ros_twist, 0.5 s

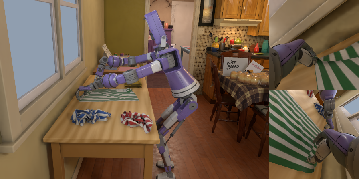R 656 -117 881, 31 0 -95, 0 100 0, 62, tips 15 9 124, 21 85 126, 4 85 126, -13 86 122. L 765 158 832, 41 0 -91, -91 -9 -41, 0, tips 15 -43 123, 21 -56 125, 4 -54 124, -12 -51 122. Base. Camera 359 1862 1450, -2 -95 -30, -100 2 2

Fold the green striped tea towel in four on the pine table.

right_twist: {linear: {x: 0.065, y: -0.027, z: -0.043}, angular: {x: 0.04, y: -0.05, z: 0.02}}
right_gripper: {position: 0.045}
right_thumb: {thumb_x: 0.001, thumb_y: 0.014, thumb_z: 0.000}
right_index: {index_x: 0.000, index_y: -0.018, index_z: 0.000}
right_middle: {middle_x: 0.000, middle_y: -0.016, middle_z: 0.000}
right_ring: {ring_x: 0.000, ring_y: -0.016, ring_z: 0.000}
left_twist: {linear: {x: 0.000, y: 0.000, z: 0.000}, angular: {x: 0.00, y: 0.00, z: 0.00}}
left_gripper: {position: 0.000}
left_thumb: {thumb_x: 0.000, thumb_y: 0.000, thumb_z: 0.000}
left_index: {index_x: 0.000, index_y: 0.000, index_z: 0.000}
left_middle: {middle_x: 0.000, middle_y: 0.000, middle_z: 0.000}
left_ring: {ring_x: 0.000, ring_y: 0.000, ring_z: 0.000}
cmd_vel: {linear: {x: 0.000, y: 0.000}, angular: {z: 0.000}}
